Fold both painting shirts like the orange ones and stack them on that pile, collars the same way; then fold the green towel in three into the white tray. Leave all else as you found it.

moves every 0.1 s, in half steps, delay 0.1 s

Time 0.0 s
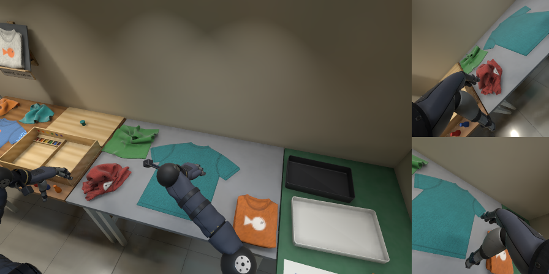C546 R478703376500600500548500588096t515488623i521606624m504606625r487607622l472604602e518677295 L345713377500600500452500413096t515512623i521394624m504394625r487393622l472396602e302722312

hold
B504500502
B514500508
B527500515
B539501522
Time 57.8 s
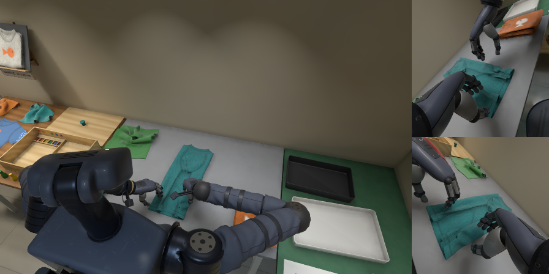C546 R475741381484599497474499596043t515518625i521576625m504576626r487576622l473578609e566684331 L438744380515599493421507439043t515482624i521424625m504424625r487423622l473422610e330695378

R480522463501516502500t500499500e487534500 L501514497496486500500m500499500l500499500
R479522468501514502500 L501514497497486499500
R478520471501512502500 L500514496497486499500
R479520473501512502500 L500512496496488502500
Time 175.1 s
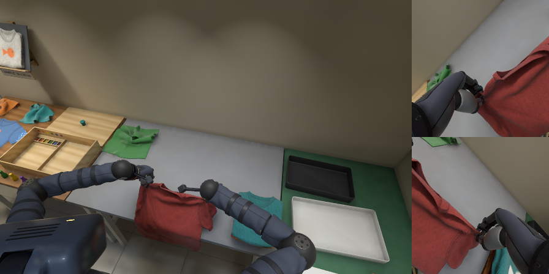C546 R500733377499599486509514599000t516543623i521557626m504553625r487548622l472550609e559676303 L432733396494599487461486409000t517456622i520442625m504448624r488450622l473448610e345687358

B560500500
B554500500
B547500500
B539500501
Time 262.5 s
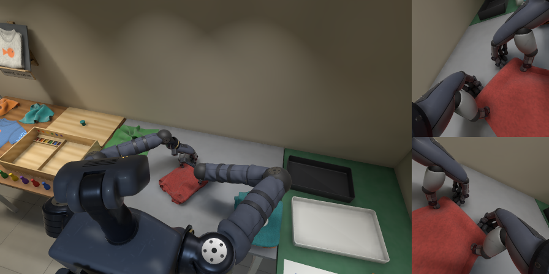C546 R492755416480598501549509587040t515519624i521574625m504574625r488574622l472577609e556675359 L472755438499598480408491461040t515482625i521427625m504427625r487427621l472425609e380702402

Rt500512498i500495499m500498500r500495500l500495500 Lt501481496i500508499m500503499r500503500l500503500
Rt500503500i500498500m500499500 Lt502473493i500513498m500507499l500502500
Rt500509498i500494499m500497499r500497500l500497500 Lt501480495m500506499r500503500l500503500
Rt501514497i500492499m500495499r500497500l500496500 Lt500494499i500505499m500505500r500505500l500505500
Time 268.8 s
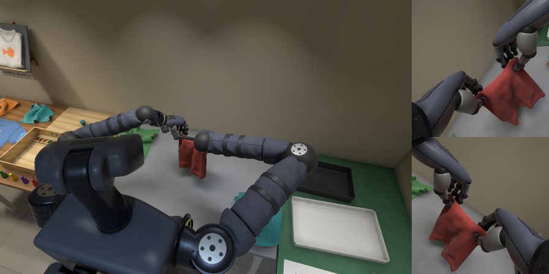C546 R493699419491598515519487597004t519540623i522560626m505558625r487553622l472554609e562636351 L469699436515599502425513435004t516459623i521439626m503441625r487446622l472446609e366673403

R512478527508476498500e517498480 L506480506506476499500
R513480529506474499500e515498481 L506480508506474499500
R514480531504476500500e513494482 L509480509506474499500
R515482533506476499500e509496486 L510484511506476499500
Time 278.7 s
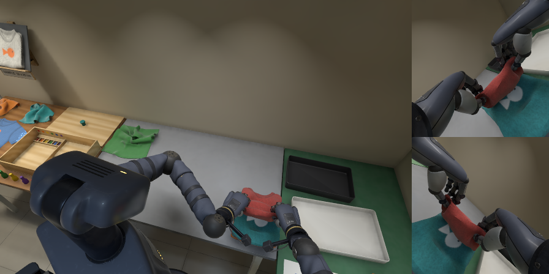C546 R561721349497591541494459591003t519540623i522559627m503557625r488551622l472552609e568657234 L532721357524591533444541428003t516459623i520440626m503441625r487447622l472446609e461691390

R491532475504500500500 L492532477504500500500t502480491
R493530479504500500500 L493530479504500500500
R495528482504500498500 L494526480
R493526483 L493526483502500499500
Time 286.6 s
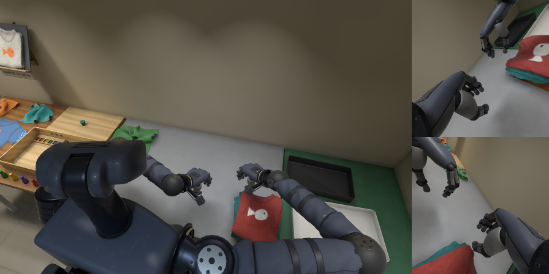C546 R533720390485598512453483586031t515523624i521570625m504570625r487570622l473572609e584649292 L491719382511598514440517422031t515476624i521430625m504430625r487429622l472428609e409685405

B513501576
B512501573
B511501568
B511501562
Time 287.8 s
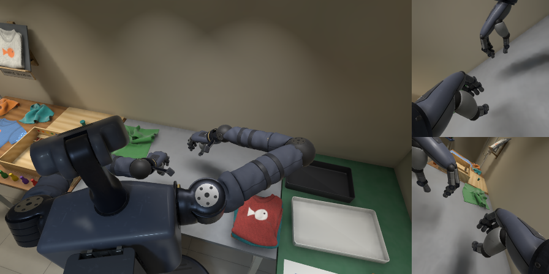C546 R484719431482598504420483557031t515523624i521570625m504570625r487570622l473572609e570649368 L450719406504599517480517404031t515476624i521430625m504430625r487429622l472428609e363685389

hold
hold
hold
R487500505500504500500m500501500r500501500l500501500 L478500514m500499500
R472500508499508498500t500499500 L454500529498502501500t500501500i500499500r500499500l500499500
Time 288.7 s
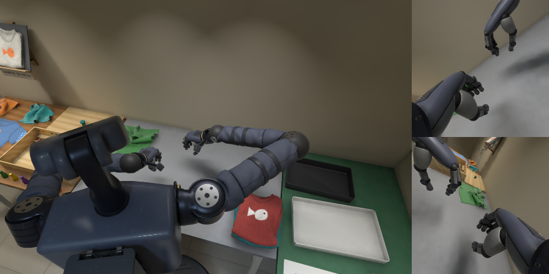C546 R477720433483598505425484564033t515523624i521570625m504571625r487571622l473573609e566648374 L438720413503599516478516404033t515477624i521429625m504429625r487428622l472427609e350682384

R451502515499516498500i500501500 L426502548498504501500e427474460
R448502516499518498500t500499500i500501500m500501500r500501500l500502500 L421504551498504501500t500502500i500499500m500499500r500499500l500498500e432476457
R446504517499520498500 L417506553498504501500t500501500m500499500l500499500e435474455
R444506518499520498500t500498500i500501500m500501500r500502500 L417506553498506501500t500502500i500499500m500498500r500499500l500499500
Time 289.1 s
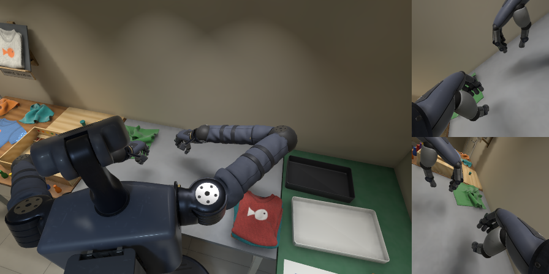C546 R466720436485599506433486573035t515522624i521572625m504572625r487572622l473574609e559650384 L421720423504599514475514404035t515478624i521428625m504428625r487428622l472426609e333676375

R444508518499522498500i500501500m500501500 L419506552498506501500t500501500m500499500l500499500
R444510518499522498500i500502500m500502500l500501500 L419506552497504499500t500502500i500498500m500499500r500498500l500498500
R442510519498522496500e439510548 L421508551497504499500m500499500
R440510518498522496500t501499500i500502500r500501500l500502500 L424510549498506501500i500498500m500498500
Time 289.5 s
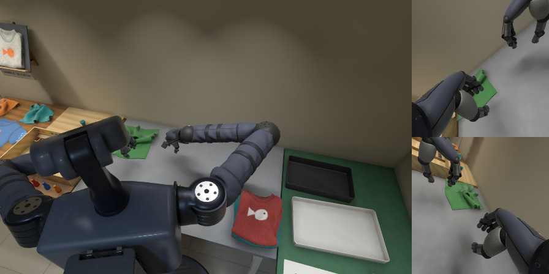C546 R454722440488599507445488583038t514520624i521573625m504573625r487574622l473575609e548655394 L403722434504599512471512405038t515480624i521427625m504427625r487426622l472424609e323671366

R440510518499522498500i500501500m500501500 L428510547498506501500r500499500l500499500
R443514516499522498500t500498500i500501500m500501500r500502500l500502500 L432510547498504501500t500501500i500499500r500499500l500499500
R446514517498522496500 L437512544498504501500l500499500e494484497
R446514517498522496500 L443512542496506502500
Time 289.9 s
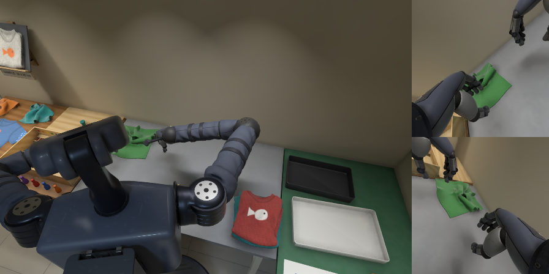C546 R441725444491599507460490591040t515519624i521575626m504575625r487575622l473577609e533659403 L387724445504599510467510406040t515481624i521425625m504425625r487425622l472423609e319668362

R446514517498520496500e427508525 L450512538498506501500
R449516518499518498500 L455516535498506501500
R450518517499516498500 L458520531498504501500
R453522514499516498500 L461522529498504501500
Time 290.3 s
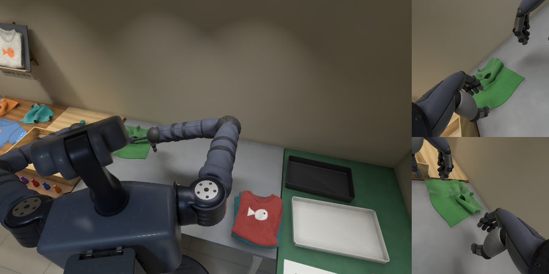C546 R429728448494600506474492596042t515518624i521575626m504575625r487576622l473578609e516661408 L375727453503600507462508408041t514481624i521425625m504425625r487424622l472422609e319666363

R456524514499514498500 L465524528499504503500
R458526515498512496500 L467526527499504503500
R462526513498512496500 L471528522498504501500
R464524512499512498500e447512499 L475530520498504501500
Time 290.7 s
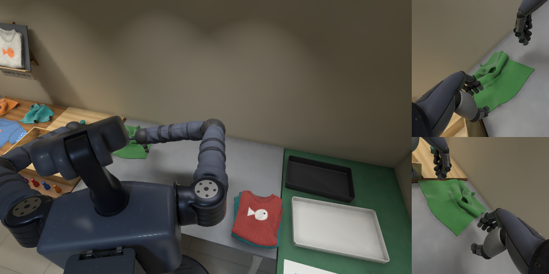C546 R419734451497600505485495599042t515518624i521575626m504575625r487576622l473578609e502666410 L367732459502600506459506409041t514481624i521425625m504425625r487424622l472422609e321668365

R467524511500512500500 L478528518498504501500
R470524511500510500500 L483526516498504501500
R473524510499510498500 L487524514498504501500
R477522508499510498500 L488524511
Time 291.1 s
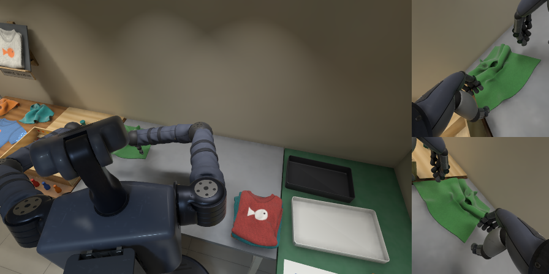C546 R412739453498600504494496600042t515518624i521575626m504575625r487576622l473578609e491670409 L362739463502600504456505410041t514481624i521425625m504425625r487424622l472422609e325671368

R480520509499508498500 L491522509500502500500
R481516508500506500500 L492518506501502502500
R490508503500504500500 L497512504
R498502501
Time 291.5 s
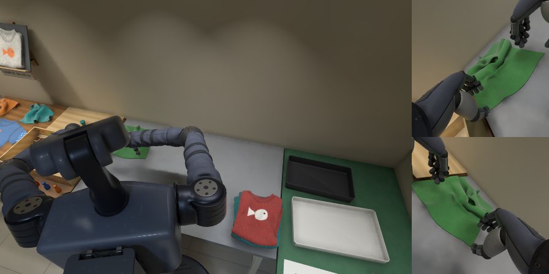C546 R407744455500600503500497600042t515518624i521575626m504575625r487576622l473578609e482673407 L359744466502600503455504411041t514481624i521425625m504425625r487424622l472422609e327675369

L500498500500500500500
hold
hold
hold
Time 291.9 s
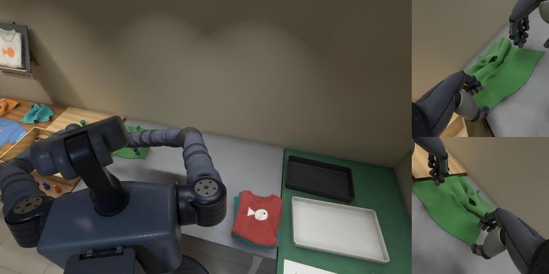C546 R407744455500600503500497600042t515518624i521575626m504575625r487576622l473578609e482674407 L359744466502600503454504411041t514481624i521425625m504425625r487424622l472422609e327675370

hold
R495508503 L499508503
R489516506500498500500 L497516506
R488522507e487530489 L495522507
R488526507e487540484 L497526506
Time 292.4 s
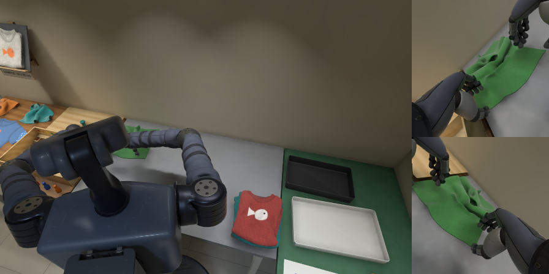C546 R405746456500600503500497600042t515518624i521575626m504575625r487576622l473578609e480675406 L359746466502600503454504411041t514481624i521425625m504425625r487424622l472422609e328676370

R493528504500498500500e489540483 L500528504
R496528502e496534484 L499528503
R500528500e495530487 L500528500
R500524500e496526488 L500524500
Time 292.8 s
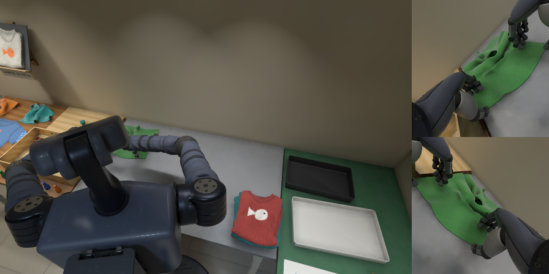C546 R404752457500600503499497600042t515518624i521575626m504575625r487576622l473578609e478683403 L358752468502600503454504411041t514481624i521425625m504425625r487424622l472422609e331679372

R500520500 L498518501
R500516500 L500516500
L502508499
R499504498m500501500
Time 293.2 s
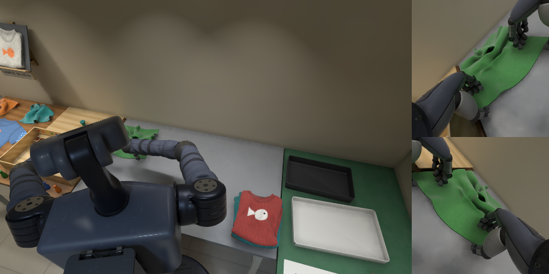C546 R404756457500600503499497600041t515518624i521575625m504575625r487576622l473578609e477687401 L358756468502600503454504411041t514481624i521425625m504425625r487424622l472422609e333682372

L500506500m500499500
Lt501501500
Rt500504500i500496500m500496500r500495500l500495500 Lt500496500i500504500m500503500r500505500l500504500
Rt500505500i500495500r500494500l500494500 Lt500495500i500505500m500504500
Rt500505500m500495500 Ll500504500
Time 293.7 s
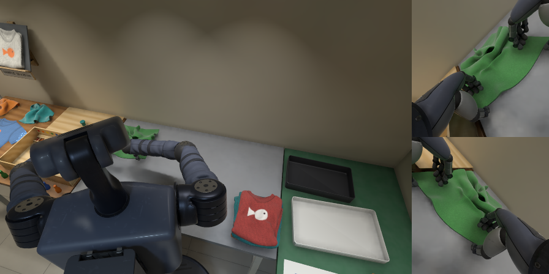C546 R404756457500600504499496600041t515519624i521575625m504575625r487575622l473577609e477687401 L358756468502600504455504411041t515481624i521426625m504426625r487425622l472423609e333682372

Rt500504499m500499500r500495500l500496500 Lt501496500i500502500m500500501r500504500l500505500
Rt501512497i500493498m500497499r500496500l500496500 Lt501488498i500506499m500502500r500504500l500505500
Rt502519495i500489498m500495499r500496500l500496500 Lt502481495i500511498m500505499r500504500l500504500
Rt502517496i500490498 Lt502481494i500512497m500506498r500503500l500503500
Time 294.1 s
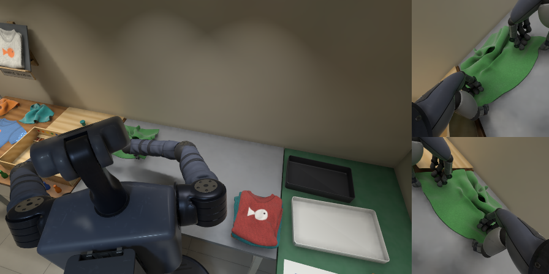C546 R403756457500600504499496600029t515527623i521570625m504571625r487568622l472570609e477687401 L358756468502600504455504411030t515475624i521430625m504429625r487432622l472430609e333682372

Rt501512497i500492499m500496500r500498500l500497500 Lt501487496i500509498m500506499r500504500l500504500
Rt500507498i500494498m500496499r500497500l500496500 Li500506499m500504500l500504500
Rt500506498i500493498m500495499r500496500l500496500 Lt500496499i500505499m500504500r500503500
Rt500507498r500496500l500497500 Lt500495499i500506499m500504500r500503500l500503500
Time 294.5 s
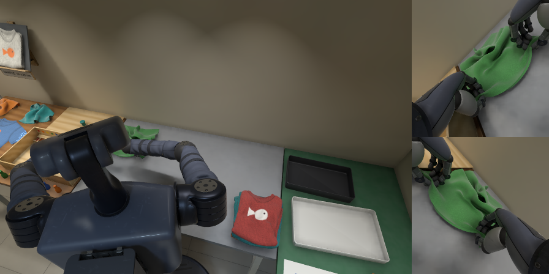C546 R403756457500600504499496600007t517541620i521562624m504565624r487565622l472566609e477687401 L358757468502600504454504411005t517458619i521439624m504436624r487436622l472434609e333682372

Ri500493499m500497500l500498500 Lt500494499i500507499r500503500l500503500
Rt500507498m500497500r500498500l500498500 Lt500494498i500507498m500503499r500503500l500503500
Rt500508497i500492498r500498500l500498500 Lt500492498i500508498m500504500r500503500l500503500
Rt500509497i500491498m500496500r500497500l500497500 Lt500492497i499509497r500503500l500503500
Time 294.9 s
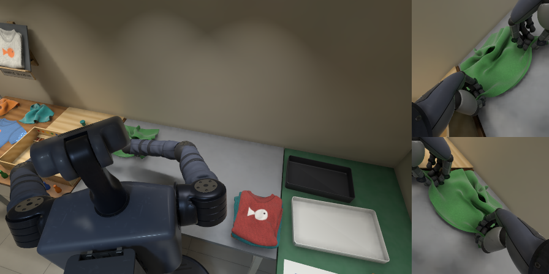C546 R404756457500600503499497600004t517542621i521561624m504562624r487561622l472563609e477687401 L358756468502600504455504411003t517457620i521440624m504439624r487440622l472438609e333682372

hold
Rt500510496i499490497 Lt500491497i499510497m500504499r500502500l500502500
R500504500t500511496i499490497m500496499r500498500l500498500 Li500510497
R500504500500500500500i499489497
Rr500498500 Lt500490496i500511497m501504499r500502500l500501500
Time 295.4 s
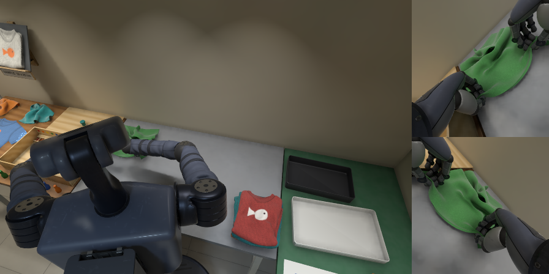C546 R403756457500600504499496600003t517542621i521560625m504559624r487557622l472559609e477687401 L358756468502600504454504411002t517457621i521440625m504440624r487443622l472442609e333682372

Rt500512495m501496499l500499500
R503494501500500500500i500489496r500498500l500499500 L499494498m501505498l500501500
R504480500502500499500t500513495i500488496 L502480499502500499500t500489496m500505498l500501500
R504466500506500499500l500499500 L503466501504500500500i499511496r500501500l500501500
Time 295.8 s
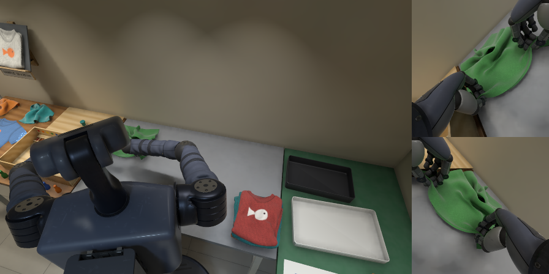C546 R404755457500600504499496600002t517542622i521560625m504558624r487555622l472558609e477687401 L358755468502600504454504411002t517457621i521441625m504441625r487445622l472443609e333682372

R505458502506500499500 L504458500506500499500i499512496m500505498l500501500e480474492
R507454501506498499500t500513495m500496499l501499500 L504454498506500499500t500488495l500501500
R507452501506498499500r500499500 L504452500506500499500
R508450503505500497500i499487496l500499500 L507450501505500497500r500501500l500501500
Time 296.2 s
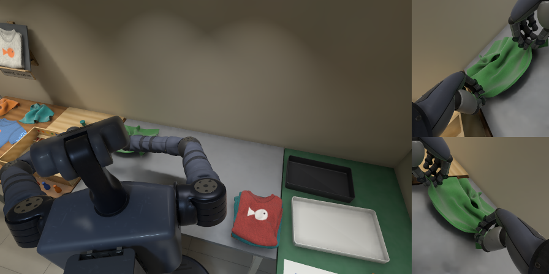C546 R405746457501600509498491600002t517542622i521560625m504558625r487554622l472557609e481684403 L359746468502600509455509411001t517457621i520441625m504441625r487446622l472444609e329677370

R508448503507500496500t500514495m500496498e514470513 L507448501507498496500m500506498
R510444502508500498500l500499500e518468513 L507444501508498498500
R513442502508498498500i500486495m500495498r500499500l500499500e520470512 L509442500508500498500
R514440504508498498500t500515494l500499500e522470511 L513440502508500498500t500487495i500513496
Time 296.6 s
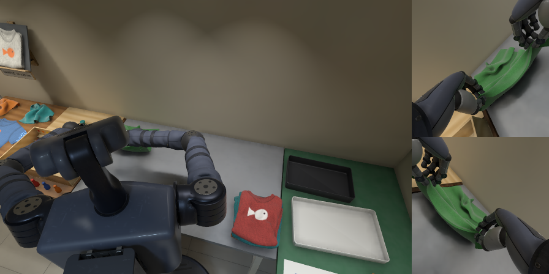C546 R407734458502599515497485599001t517543622i521560626m504557625r487554622l472556609e484678406 L361734468504599514456514412001t517457621i520441626m504441625r487447622l472445609e324672367

R516440505508498498500r500499500l500499500e522470511 L513440502510496497500
R516438505510496497500m500495498 L514438501510496497500l500501500
R517436507511496499500r500499500 L514436501510496497500i499513495m501506497r500501500
R521434509511496499500l500499500 L516434505511496499500
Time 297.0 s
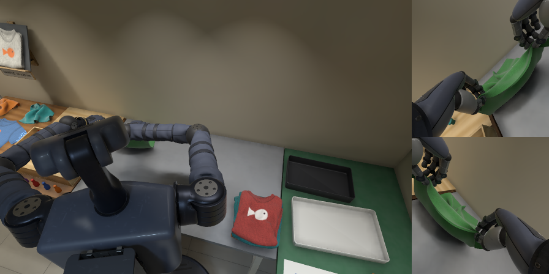C546 R410720460503597522495478597001t518543622i522560626m504557625r487553622l472554609e489671409 L364720469505598521458522412001t517457622i521441626m503441625r487447622l472445609e321667365

R523434510510496497500 L518434504511496499500e493476495
R524434512510494497500 L520434503510496497500e493476495
R526434511511494499500e532462506 L522434504511496499500e495476498
R528434510511496499500e530460505 L524434503511496499500
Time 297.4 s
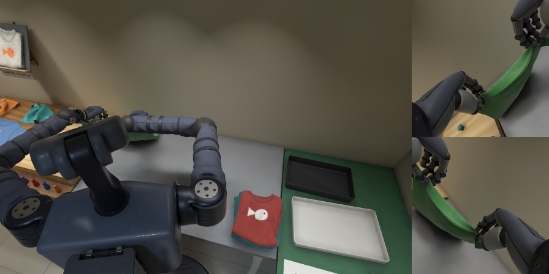C546 R416706462503595530491471595001t518543622i522560626m504557625r487552622l472554609e496664410 L368706470506595529461529413001t517457622i521441626m504441625r487448622l472445609e320662364

R528432510510496497500 L525432500510496497500t500487495
R528432510510494497500 L524432499510494497500
R530432509511494499500 L524430499511494499500
R531430508509494500500i499485495 L527428499509494500500
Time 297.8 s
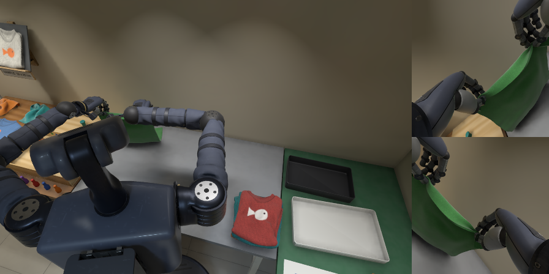C546 R422690465503593538487463592001t518543622i522561626m504557625r487552622l472554609e503656411 L373691471506593537465537414001t517457622i521441626m504441625r487448622l472445609e319658364

R533430507508494498500e540466495 L530428498509492500500
R534430509508492498500e539462493 L532430497509492500500
R535432506509492500500m500494498e538464491 L531434495509494500500
R535436506507494501500 L533438494506494499500
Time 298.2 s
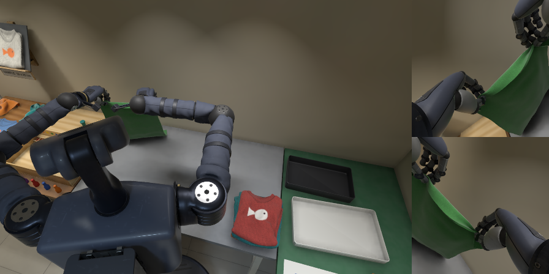C546 R429675467502590544482457589000t518543622i522561627m504557625r487552622l472554609e511649410 L379675471504590544470543415001t517456622i521440626m504441625r487448622l472445609e321654366

R537442505506494499500r500499500 L535442493506494499500
R536448504506494499500t499515494i498484495 L535448493507494501500
R538456503507494501500i498484494l500499500 L536454490507494501500
R539460502507494501500 L537460489506492499500e515480515
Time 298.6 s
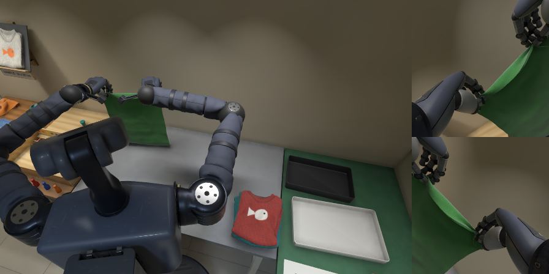C546 R436663468500588548477453585000t518543622i521561627m504556625r487551622l472554609e520644407 L387663470502587549474547416001t517456622i521440626m504441625r487448622l472445609e323650369

R538466500504494500500i499483494m501495498 L539466488504492500500
R540472499502494499500 L539472488503494501500
R540476499502494499500 L541476487503494501500
R540480499503494501500t500515493r500499500 L539478488503494501500
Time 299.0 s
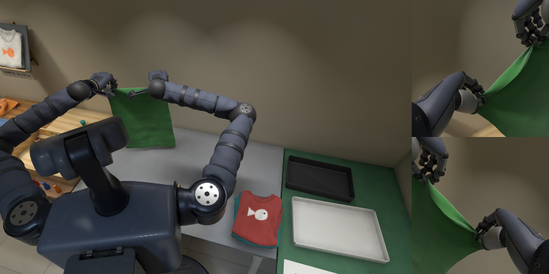C546 R445655469498586551473450583000t518544623i521561627m504555625r487551622l472553609e529642404 L396656467499586551478550416001t517456622i521440626m504441626r487448622l472445609e327646373

R539482497503494501500e541494479 L539482488502494499500
R537484496502496499500 L536484488502496499500
R534486496502496499500 L534486487503496501500
R521492498 L522492491
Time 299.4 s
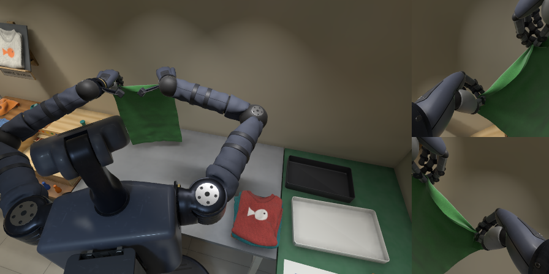C546 R453652468496585552470449581000t518544622i520561627m504555625r487550622l472553609e538641400 L404652465497585553482551416001t517456622i521440626m504441626r487448622l472445609e332644378

R509496500
R500500500
hold
hold
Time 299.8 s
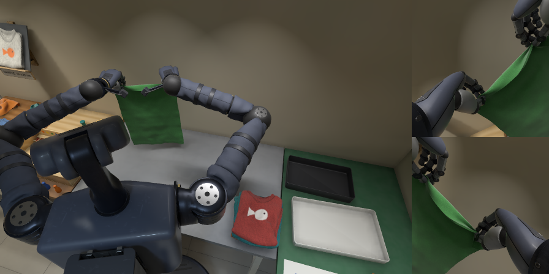C546 R455651468495585553469449580000t518544622i520561627m504555625r487550622l472553609e541641398 L406651464497585553482552416001t517456622i521440626m504441626r487448622l472445609e334643379

R502500499
hold
R504500498
R502500499 L499500498
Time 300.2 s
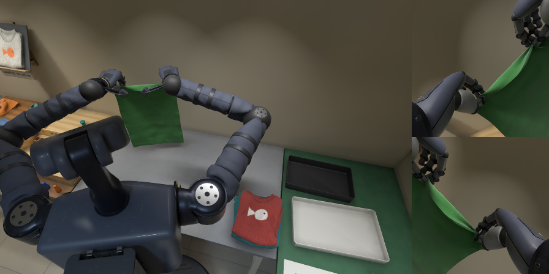C546 R455651468495585553469449580000t518544622i520561627m504555625r487550622l472553609e540641398 L406651464497585553482552416001t517456622i521440626m504441626r487448622l472445609e334643379

hold
hold
hold
hold
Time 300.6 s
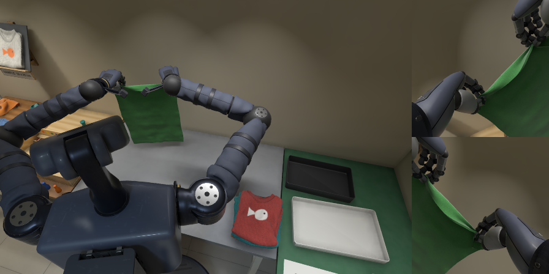C546 R456651468495585553469449580000t518544622i520561627m504555625r487550622l472553609e541641398 L406651464497585553482552416001t517456622i521440626m504441626r487448622l472445609e334643379

hold
hold
hold
hold
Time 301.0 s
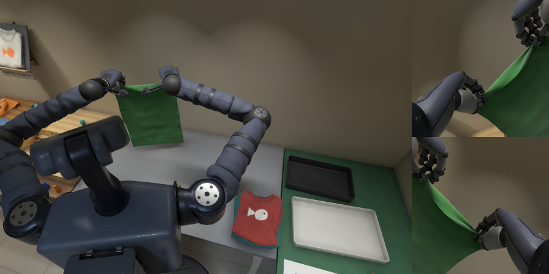C546 R456651468495585553469449580000t518544622i520561627m504555625r487550622l472553609e541641398 L406651464497585553482552416001t517456622i521440626m504441626r487448622l472445609e334643379

hold
hold
hold
hold
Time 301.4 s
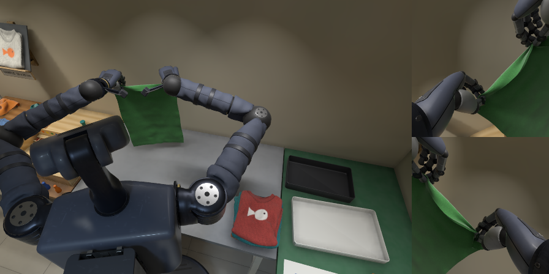C546 R456651468495585553469449580000t518544622i520561627m504555625r487550622l472553609e541641398 L406651464497585553482552416001t517456622i521440626m504441626r487448622l472445609e334643379

hold
hold
hold
hold
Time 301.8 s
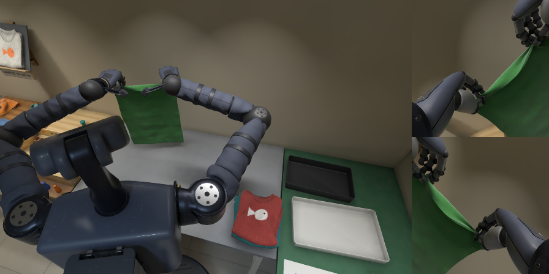C546 R455651468495585553469449580000t518544622i520561627m504555625r487550622l472553609e541641398 L406651464497585553482552416001t517456622i521440626m504441626r487448622l472445609e334643379

hold
hold
hold
hold
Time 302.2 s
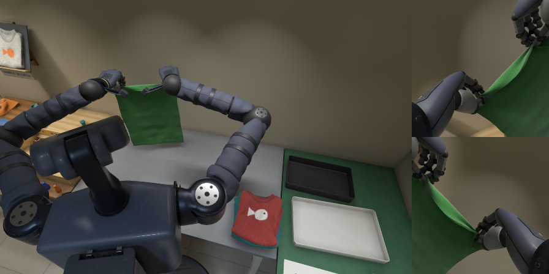C546 R456651468495585553469449580000t518544622i520561627m504555625r487550622l472553609e541641398 L406651464497585553482552416001t517456622i521440626m504441626r487448622l472445609e334643379

hold
hold
hold
hold
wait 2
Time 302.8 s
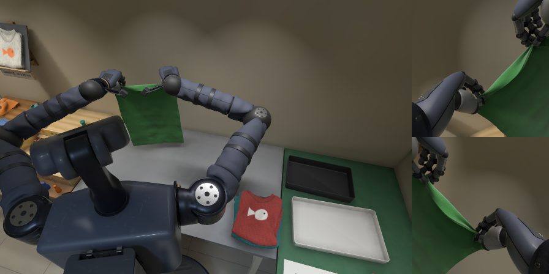C546 R456651468495585553469449580000t518544622i520561627m504555625r487550622l472553609e541641398 L406651464497585553482552416001t517456622i521440626m504441626r487448622l472445609e334643379

hold
hold
hold
hold
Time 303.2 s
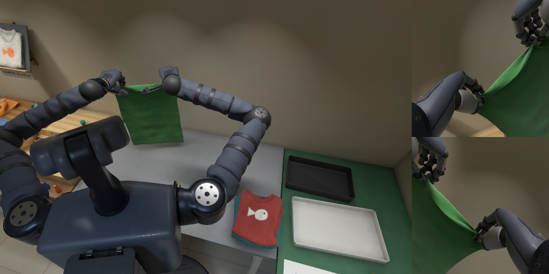C546 R456651468495585553469449580000t518544622i520561627m504555625r487550622l472553609e541641398 L406651464497585553482552416001t517456622i521440626m504441626r487448622l472445609e334643379

hold
R501508506 L499508507
R500516513 L500516513
R499522514 L499522514
R498524513 L499524512
R499524507 L499526507
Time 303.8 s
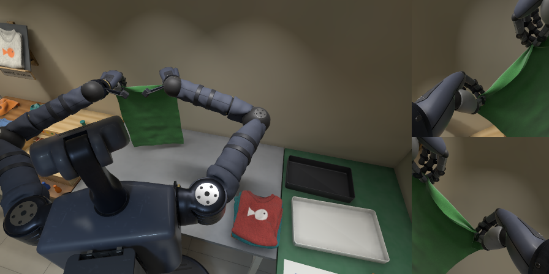C546 R455654470495585552469449580000t518544622i520561627m504555625r487550622l472553609e540643399 L406654466497585553482552416001t517456622i521440626m504441626r487448622l472445609e335645380

R499526503 L499526503e500506500
R500528496498500501500 L500528496497500499500
R501532488496500500500e505506497 L502530487496500500500
R500534475494500501500 L503534476494500501500
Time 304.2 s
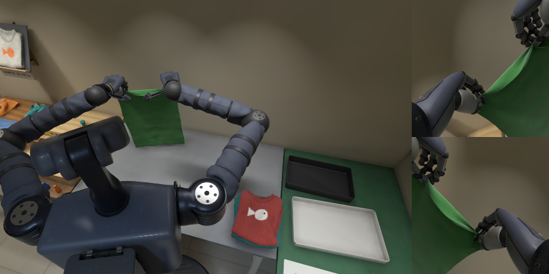C546 R455660471495585552469449581000t518544622i520561627m504555625r487550622l472553609e540647399 L406660467497585552482551416001t517456622i521440626m504441626r487448622l472445609e334647380

R501536463493500499500 L503536462493500499500
R502538456493500499500 L503538455493500499500
R503538453491500500500 L503538455491500500500
R502542456490500498500 L504542457490500498500
